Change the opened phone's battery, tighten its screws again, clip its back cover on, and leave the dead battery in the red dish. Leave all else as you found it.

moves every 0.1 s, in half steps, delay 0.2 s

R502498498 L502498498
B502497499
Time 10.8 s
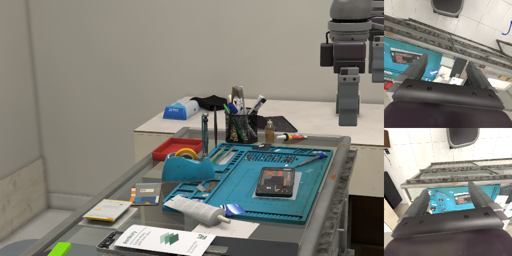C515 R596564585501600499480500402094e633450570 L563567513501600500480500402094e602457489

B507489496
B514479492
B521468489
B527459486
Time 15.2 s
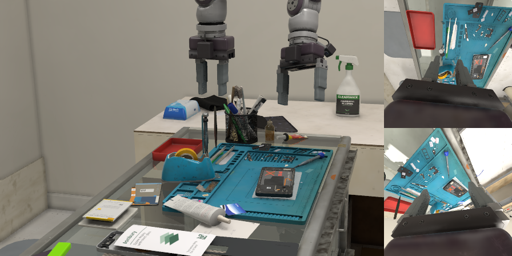C515 R561584615491591460570477432094e597469632 L510577616500600500589500455039e558487578

hold
hold
R502498498
hold
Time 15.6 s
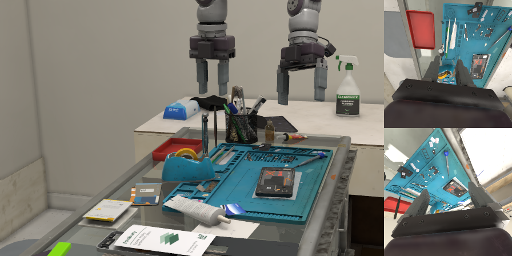C515 R561584615491591460570477432094e598469632 L510577615500600500589500455039e558486578

R497502490498494504500 L500504500502496502500
R489508475495484510500 L495512506504490504500
R475518451490470517500 L493516509503486506500
R461528430487456527500 L493514509503482508500
R452536417484446537500 L493514507503484506500
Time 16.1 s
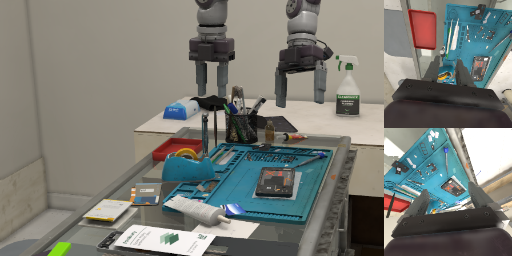C515 R558586610491589456578479441094e595473630 L509579617497600501592503461039e558487578

R451542412484446541500 L491516505
R461552430487458533500 L494512501502498502500
R478564459492476521500 L498504500
R494562485
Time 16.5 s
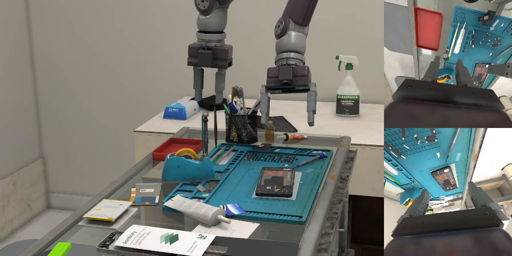C515 R548595594488582443597496475094e588487625 L507582618494600502594506468039e557490579

R502548496498498504500 L504498500
R502526498
R502510500
hold
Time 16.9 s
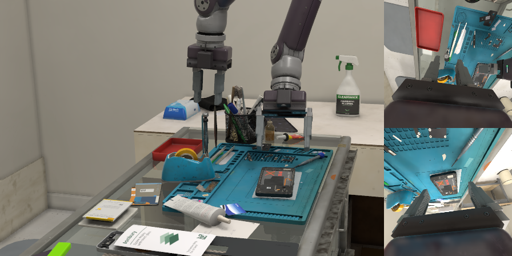C515 R547605592488580441598499479094e585497625 L507583618494600503594507467039e557490579

hold
hold
R497510492 L502508502496500498500
R490522485 L504520504494500497500
R486530480500498500500 L504526504494500497500
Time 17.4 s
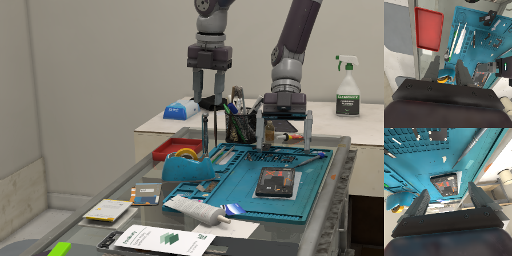C515 R547606592487580441598500479094e584498625 L507583618494600502594507467039e557491580

R488532483 L502524502
R493528487 L502522500
R499520494500500502500 L504516500500500500500
R502510498 L504508500
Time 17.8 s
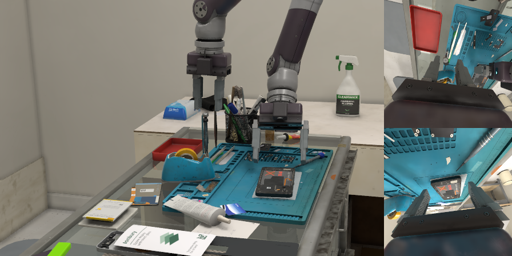C515 R544613588488580441598499480094e582505622 L507588619496600499594504467039e556496582

R502502500
hold
R502500500500500500474 L502498498500500500460
hold
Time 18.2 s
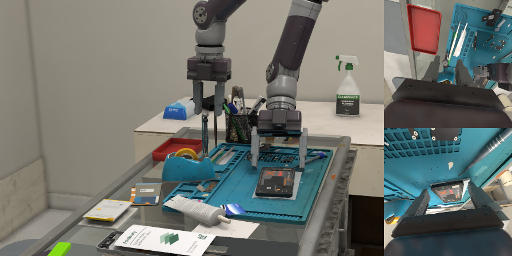C515 R544615588488580441598500480094e581506622 L507590619496600499594504467039e556497582

hold
hold
hold
hold
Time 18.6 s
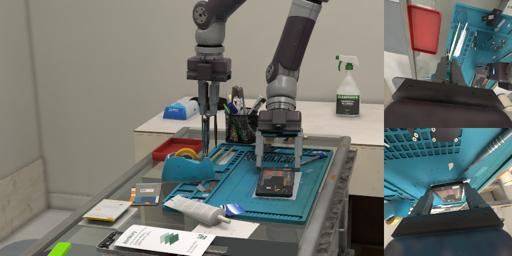C515 R544615588488580441598500480074e581507622 L507590619496600499594503467014e556497582

L502486498
L506474497
L527462491
L548458483500508500500
L549464471498538498500
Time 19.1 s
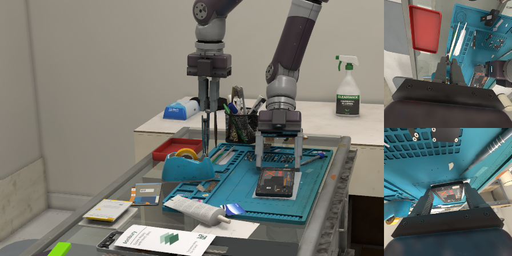C515 R544615588488580441598500480074e581507622 L509586618496600499594504467014e557492581

L540476462496570498500
L524488458496588498500
L512494461496596496500
L508498463494600495500
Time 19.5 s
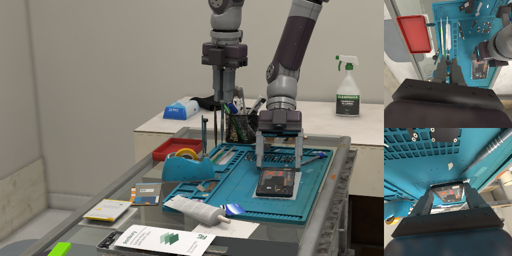C515 R544615588488580441598500480074e581507622 L517581611496600500566502425014e562481577

L508498463496600498500
L508496463496600498500
L508496463496600498500
L508496463498600498500
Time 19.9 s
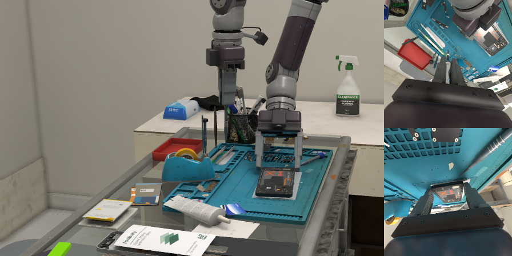C515 R544615588488580441598500480074e581507622 L518580604498600500509500400014e562478573

L508498463498600498500
L508496465498598500500
L508496463498600500500
L508496463498602498500
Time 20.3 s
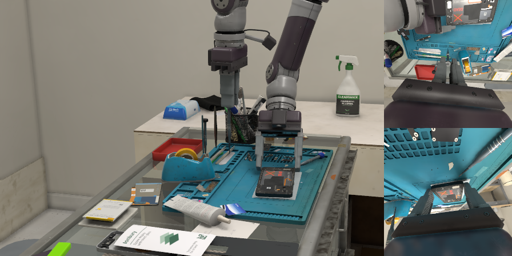C515 R544615588488580441598500480074e581507622 L519580596499600500441499419014e562475569

L508498463498600498500
L512500461498600500500
L516500461500598500500
L521502458500600500500
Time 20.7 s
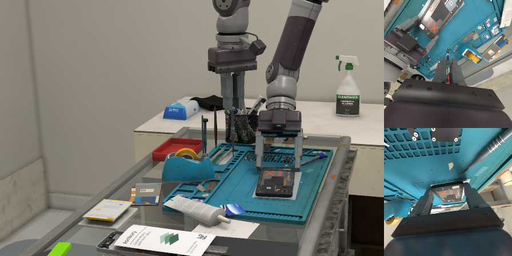C515 R544615588488580441598500480074e581507622 L520580589500600500402500479014e562472564

L525502456498600500500
L525504456498600500500
L527504457498600500500
L527504457500600500500
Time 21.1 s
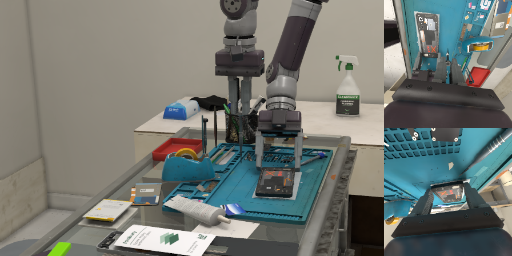C515 R544615588488580441598500480074e581507622 L525581580500600500413500549014e563469560

L527506457500600500500
L525504456500598500500
L524504458500592502500
L522508466500576502500
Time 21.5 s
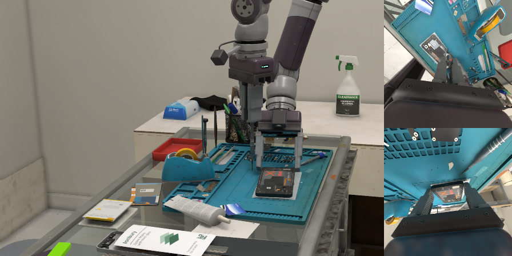C515 R544615588488580441598500480074e581507622 L530582571501600501467500594014e564467555

L517510476498556500500
L509516487498532500500
L504518496500514500500
L504512500
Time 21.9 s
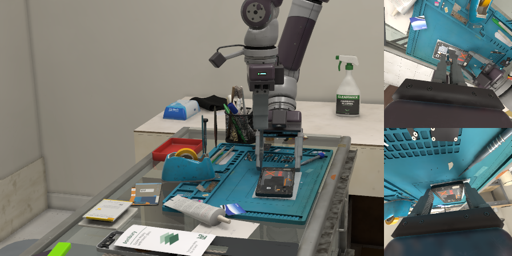C515 R544615588488580441598500480074e581507622 L533585565500600500509500600014e564467553

hold
hold
L502498500
hold
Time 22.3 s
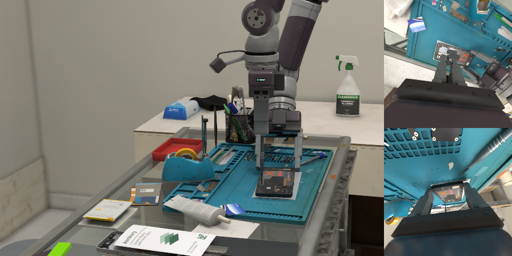C515 R544615588488580441598500480074e581507622 L533587565500600500510500599014e563468553

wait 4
L504498500
L504496502
hold
hold
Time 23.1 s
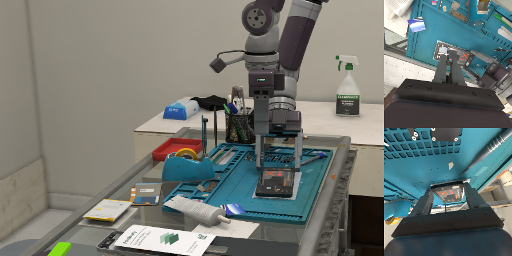C515 R544615588488580441598500480074e581507622 L533587565500600500510500599014e563468553

hold
L502500502
hold
L502502502
hold
L502502500
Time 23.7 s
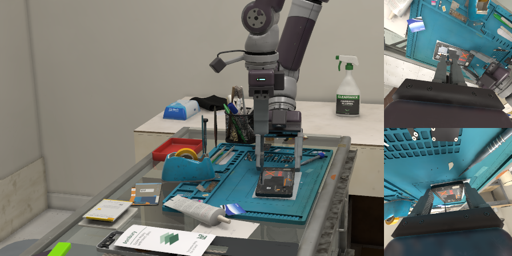C515 R544615588488580441598500480074e581507622 L533587566500600500510500599014e563468554

hold
hold
hold
hold
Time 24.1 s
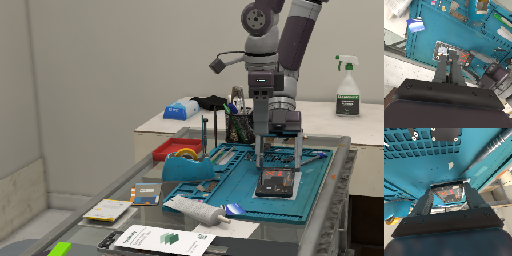C515 R544615588488580441598500480074e581507622 L533587566500600501510499599014e563468554

L502496500
L502494500
L502494500
L502496498
hold
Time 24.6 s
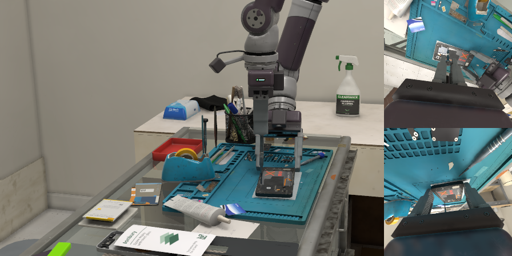C515 R544615588488580441598500480074e581507622 L532587566500600500510500599014e563468553

L502500500
L502502500
L502502500
hold
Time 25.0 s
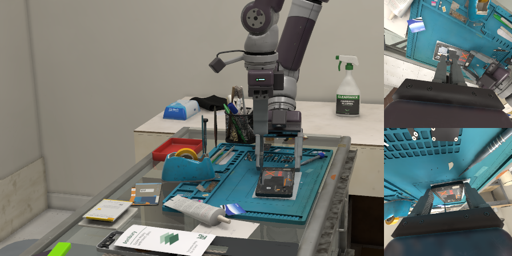C515 R544615588488580441598500480074e581507622 L532587565500600500510500599014e563468553

hold
L502500500
hold
L504500500500494500500
L504502500500488500500
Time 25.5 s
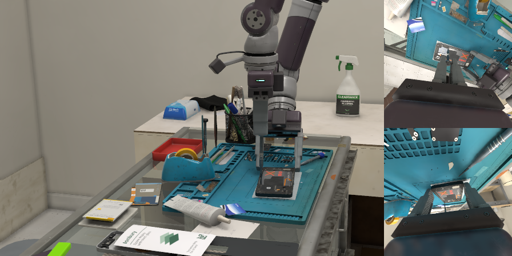C515 R544615588488580441598500480074e581507622 L532587565500600500510500599014e563468553

L502502500500484500500
L502500500500482500500
L502500500500476500500
L502500500500472500500
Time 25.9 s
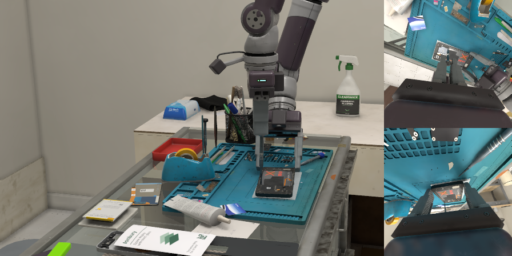C515 R544615588488580441598500480074e581507622 L532587565500600500502500600014e563468553

L502500500500466500500
L504500500500458500500
L504500500500446500500
L502500500500434500500
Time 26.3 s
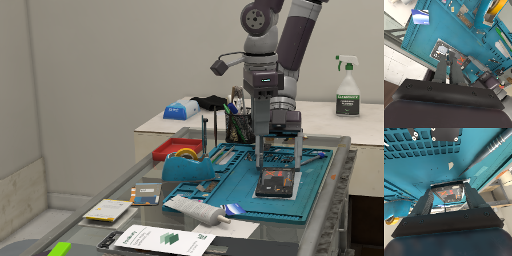C515 R544615588488580441598500480074e581507622 L532587565500600500480500598014e563468553

L502500498500414500500
L502500498500396500500
L502500498500386500500
L502500500500384500500
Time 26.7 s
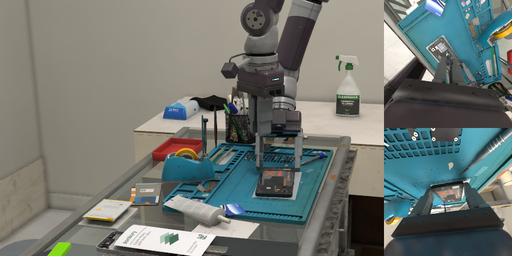C515 R544615588488580441598500480074e581507622 L532587565500600501433500574014e563468553

L502500500500384500500
L504500500500384500500
L502500500500384500500
L502500500500384500500
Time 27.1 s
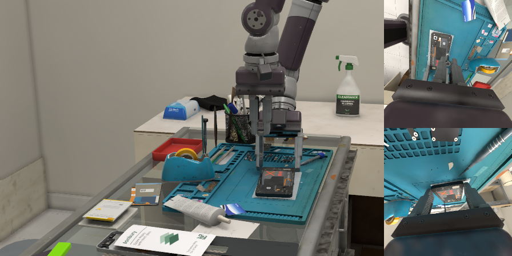C515 R544615588488580441598500480074e581507622 L532587565500600500400500500014e563468553

L502500500500384500500
L502500500500382500500
L502500500500384500500
L502500500500386500500
